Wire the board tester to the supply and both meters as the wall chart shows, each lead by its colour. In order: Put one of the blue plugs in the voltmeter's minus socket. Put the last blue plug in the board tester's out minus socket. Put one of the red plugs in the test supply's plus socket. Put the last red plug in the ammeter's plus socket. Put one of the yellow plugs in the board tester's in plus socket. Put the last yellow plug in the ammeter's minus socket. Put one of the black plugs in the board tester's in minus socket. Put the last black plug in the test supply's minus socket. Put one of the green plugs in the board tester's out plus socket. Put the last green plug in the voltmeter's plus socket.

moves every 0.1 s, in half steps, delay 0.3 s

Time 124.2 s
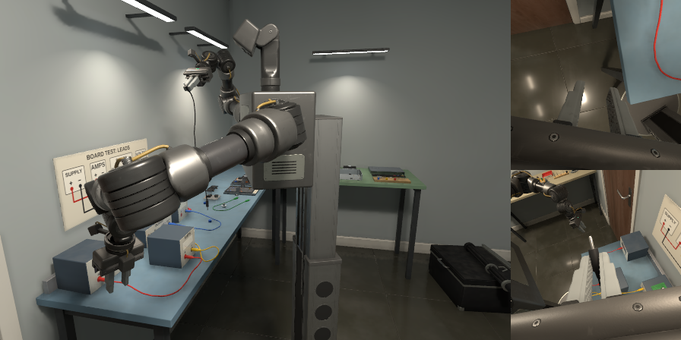C513 R432490565469555422407500537011e466505651 L409621427477596518561500579030e455537364

R469496380478496509500
R464494366475494509500
R465494362475494509500
R463494361473494509500
R466494360473494509500
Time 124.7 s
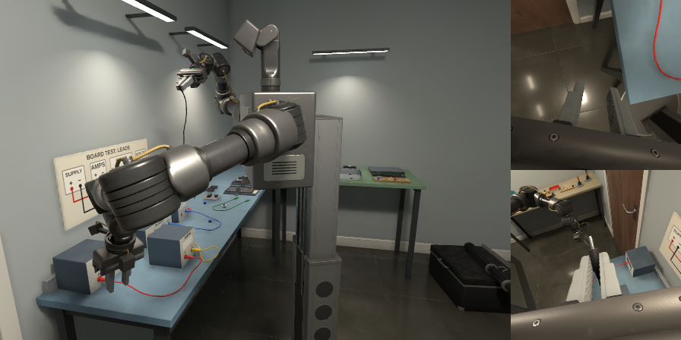C513 R427490548469546417406500535011e459505648 L409620427477596518561500579030e455537364

R466494360473494509500
R466494360474496508500
R462502362474496508500
R463516371478496506500
R465554398488500503500e438564410
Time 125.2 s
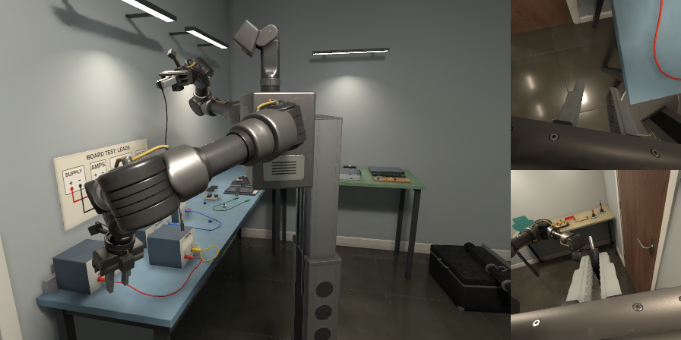C513 R419489515471525408405500530011e432505630 L409620427477596518561500579030e455537364

R470594431499504502500
R478624473508506499500
R483638502516508495500
R485642516520508493500
R485642516520508493500
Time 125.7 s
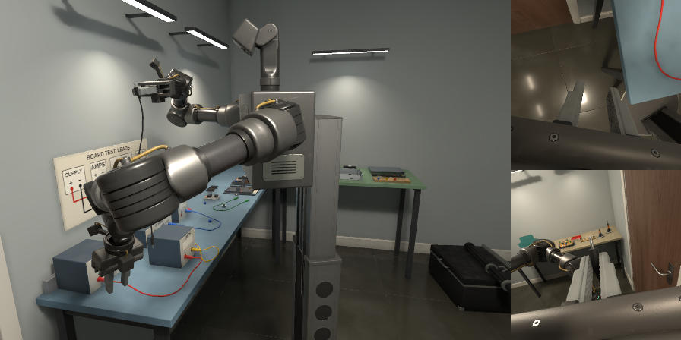C513 R410498487472512405404500528011e413518606 L409621426477596518561500579030e455536364

R485644513522510491500
R486642515522510491500
R486642522522510491500
R486640535523512490500
R488630559527518488500
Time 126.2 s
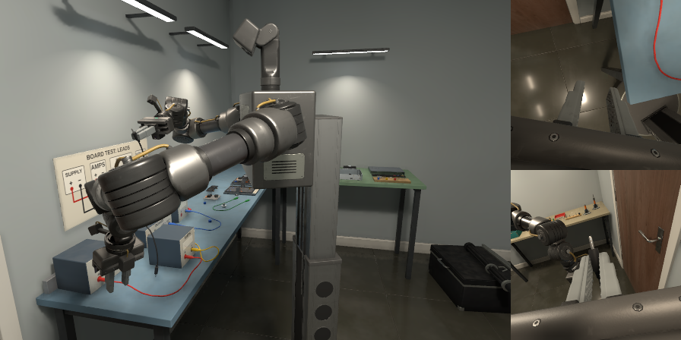C513 R405536489466530411407500536011e418541607 L409621427477596518561500579030e455536364

R488618581529524485500
R489604603531528483500e525480550
R490592614532532482500
R492586622530532480500
R492586622528532476500
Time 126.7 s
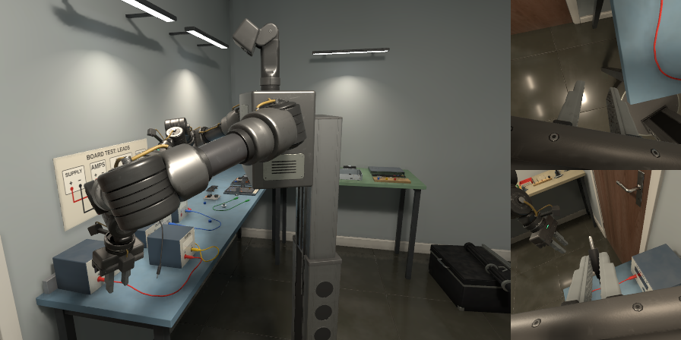C513 R402569502458552426413500549011e426549615 L409621427477596518561500579030e455536364

R493588624527534475500
R496590620527538475500 L500500500
R502598615524546473500
R509604603519554472500e502496504
R517612589515562474500e486494489
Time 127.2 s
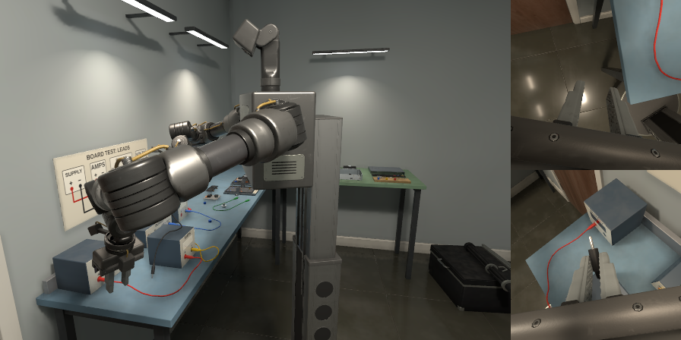C513 R400591532453575454430500571011e433544626 L409620427477596518561500579030e455537364

R520612579513566477500
R526616571508570476500
R527616566506570476500
R519610557503562480500
R507606550501552483500
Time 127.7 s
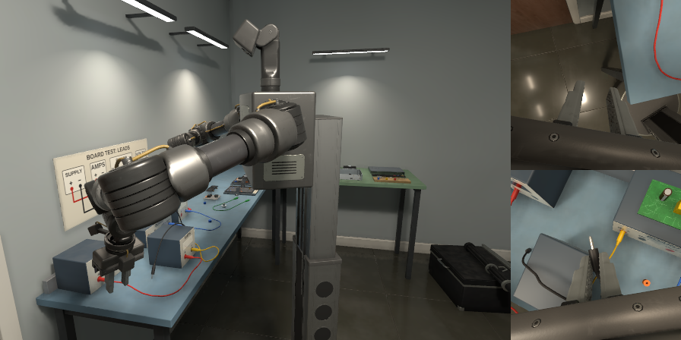C513 R403618556457590488473500596011e432547624 L409621427477596518561500579030e455537364

R492592537499536489500
R482576524498522493500
R477554513498512499500
R480538507
R488520503
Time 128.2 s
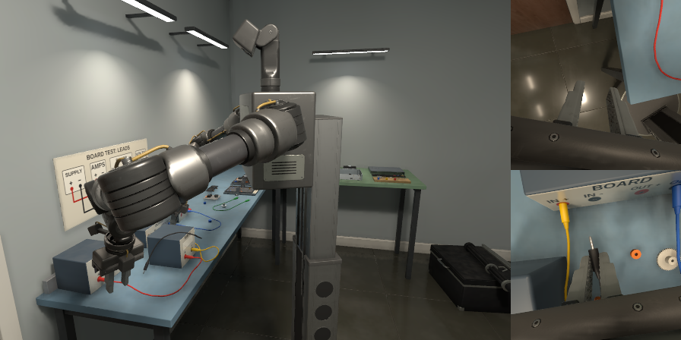C513 R405642568470595505515499599011e435556622 L409621427477596518561500579030e455537364

hold
hold
hold
hold
R493500502
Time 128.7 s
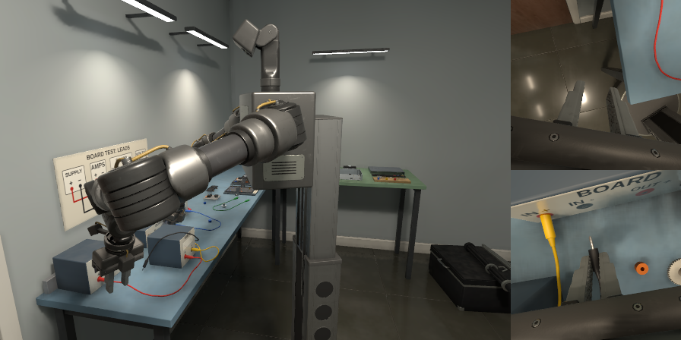C513 R401651570470595506521500598011e437560622 L409621427477596518561500579030e455537364

R485502503500502497500
R476502504
R474502505500502500500
R474502505e491492495
R475500506
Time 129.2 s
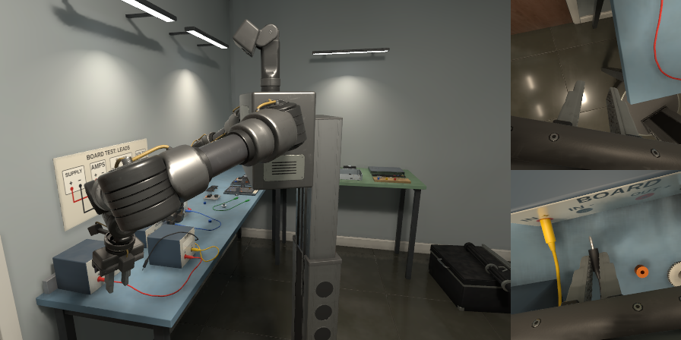C513 R399651570472596506522500598011e436560621 L409621427477596518561500579030e455537364

R476500504
R481500505
R483500502
R486500505
R490500503
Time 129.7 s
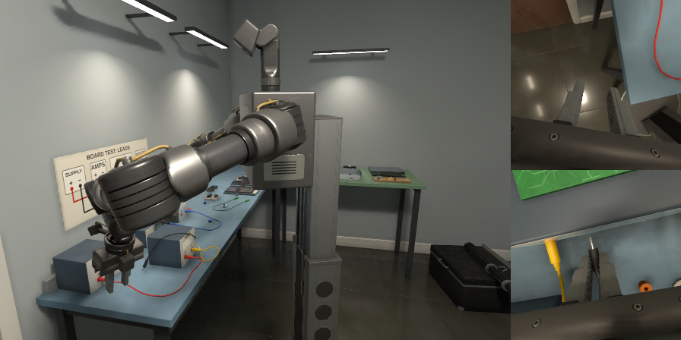C513 R393651571471596507522500598011e434559620 L409621427477596518561500579030e455537364

hold
R493500502
hold
hold
R490500503
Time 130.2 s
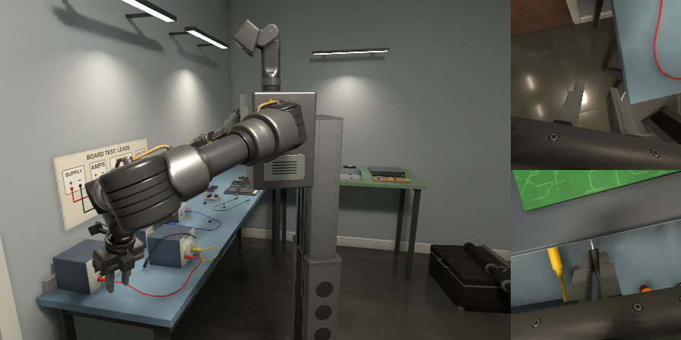C513 R392651572472596507522500598011e434558620 L409620427477596518561500579030e455537364

R485500503
R478500506
R475500506
R475500506
R472500506
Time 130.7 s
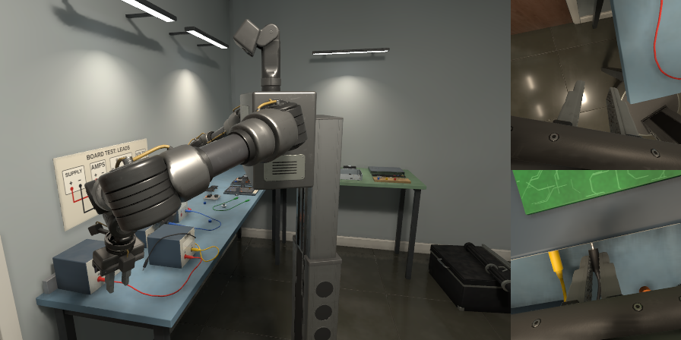C513 R391651572472596507522500598011e434558619 L409620427477596518561500579030e455537364

R471500508
R471498508
R475498506
hold
R478498506501502506500
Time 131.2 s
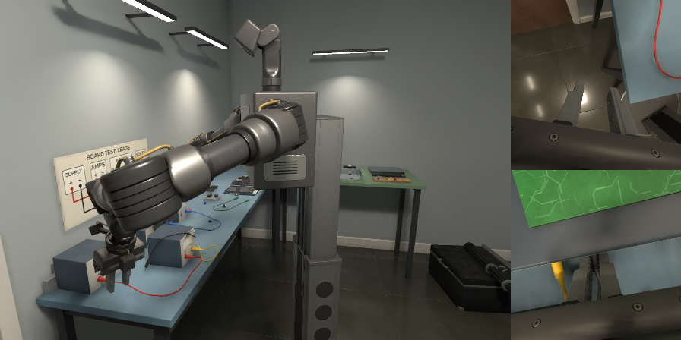C513 R389651572473596506522500598011e433558619 L409620427477596518561500579030e455537364

hold
hold
R486498505 L488508516507496488500
R493498502 L478512531515492474503
R497498500 L467516550525486461500
